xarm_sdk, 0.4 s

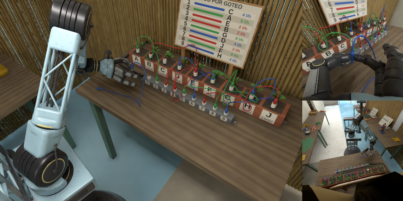R 660 271 170, 84 -46 -31, -50 -86 -10, 6, tips 0 -16 158, 30 95 176, 0 13 160, -30 94 176. Base. Camera 120 -594 953, 42 56 -72, 76 -65 -6
arm.set_servo_cartesian([659.7, 271.0, 170.2, -162.1, -71.0, -47.5])
arm.set_gripper_position(33)
arm.move_thumb(0.0, -16.3, 157.7)
arm.move_index(30.3, 94.9, 176.1)
arm.move_middle(0.0, 12.9, 159.9)
arm.move_ring(-30.3, 94.3, 176.3)
base.move(0.0, 0.0, 0.0)

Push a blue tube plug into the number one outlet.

arm.set_servo_cartesian([735.1, 260.3, 125.3, -179.6, -88.5, -15.1])
arm.set_gripper_position(0)
arm.move_thumb(0.0, -6.1, 152.2)
arm.move_index(30.3, 94.7, 176.1)
arm.move_middle(0.0, -3.4, 150.3)
arm.move_ring(-30.3, 94.2, 176.3)
